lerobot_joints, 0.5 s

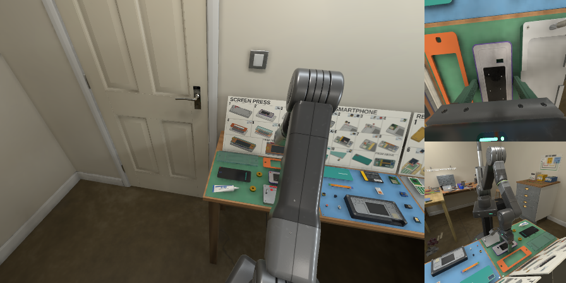R joints -20 56 80 0 44 -94, 596 129 21, 0 0 -100, -91 -42 0, 81. Torso joints 475. Base. Camera -98 52 726, 63 46 -63, 59 -81 0
{"j1.pos": -20.3, "j2.pos": 55.9, "j3.pos": 79.5, "j4.pos": -0.2, "j5.pos": 44.5, "j6.pos": -94.4, "grip.pos": 74, "t1.pos": 475.2, "forward.pos": 0.0, "left.pos": 0.0, "turn_left.pos": 0.0}

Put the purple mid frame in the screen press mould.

{"j1.pos": -20.3, "j2.pos": 55.8, "j3.pos": 79.6, "j4.pos": -0.2, "j5.pos": 44.5, "j6.pos": -94.4, "grip.pos": 58, "t1.pos": 475.2, "forward.pos": -0.1, "left.pos": -0.1, "turn_left.pos": 0.0}
